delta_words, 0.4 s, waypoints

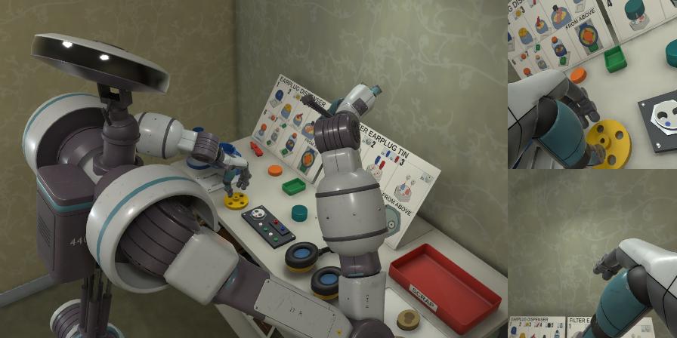R 228 633 1180, -13 55 83, 80 -43 41, 119, tips 21 -14 152, 30 130 154, 6 130 155. L -69 1127 1476, 0 100 -1, -66 -1 -75, 37, tips 22 -29 153, 33 -86 154, 9 -87 154. Camera 1193, 0 58 82, 100 0 0

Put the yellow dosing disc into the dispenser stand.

R right 0 tipaway 0t500500500i500500500m500500500 L left 2 down 37 tipaway 0 open 1t500500500i500500500m500500500
